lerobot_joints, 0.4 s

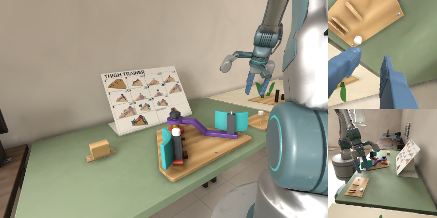R joints 36 20 106 15 32 -13, 536 -325 139, 39 -11 -91, 54 83 13, 40. Torso joints 20. Base. Camera -110 261 321, 93 -24 -29, -27 -96 -7
{"j1.pos": 36.0, "j2.pos": 19.9, "j3.pos": 105.9, "j4.pos": 14.9, "j5.pos": 32.2, "j6.pos": -12.6, "grip.pos": 45, "t1.pos": 19.5, "forward.pos": 0.0, "left.pos": 0.0, "turn_left.pos": 0.0}

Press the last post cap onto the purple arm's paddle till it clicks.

{"j1.pos": 41.4, "j2.pos": 31.2, "j3.pos": 98.6, "j4.pos": 21.1, "j5.pos": 29.7, "j6.pos": -29.2, "grip.pos": 45, "t1.pos": 19.5, "forward.pos": -0.1, "left.pos": 0.2, "turn_left.pos": 0.0}
